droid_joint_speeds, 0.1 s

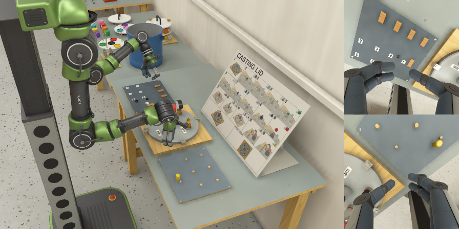R joints 9 -13 120 34 -85 124, 414 -209 942, 0 1 -100, -63 -78 -1, 27, tips 0 -23 145, 12 22 147, -12 22 146. L joints 21 5 106 42 -105 105, 487 302 972, 0 0 -100, 38 -92 0, 26, tips 0 22 129, 12 -21 131, -12 -21 131. Torso joints 734. Base. Camera -10 -1317 1987, 29 74 -60, 93 -36 1

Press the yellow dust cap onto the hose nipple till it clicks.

[0.60, -0.04, -0.18, -0.01, 0.25, -0.04, 0.78, 0.000, 0.000, 0.000, 0.000, 0.000, 0.000, 0.000, 0.000, 0.000, 0.00, 0.00, 0.00, 0.00, 0.00, 0.00, 0.79, 0.000, 0.000, 0.000, 0.000, 0.000, 0.000, 0.000, 0.000, 0.000, 0.000, 0.000, 0.000, 0.00]
